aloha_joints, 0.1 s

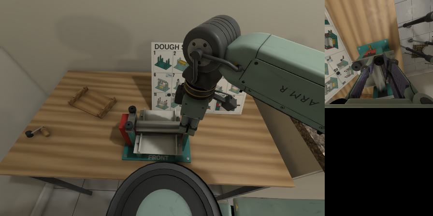R joints 99 111 -54 142 -49 93 157, 449 -69 982, -1 0 -100, -96 28 1, 23. Torso joints 618. Base. Head 2 52. Camera 231 2 1340, 62 2 -79, 3 -100 0
[1.730, 1.943, -0.950, 2.471, -0.856, 1.629, 2.740, 0.19, 0.618, 0.000, 0.000, 0.000, 0.027, 0.907]

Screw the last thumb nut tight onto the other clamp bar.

[1.728, 1.945, -0.950, 2.472, -0.855, 1.627, 2.742, 0.29, 0.618, 0.000, 0.000, 0.000, 0.027, 0.907]
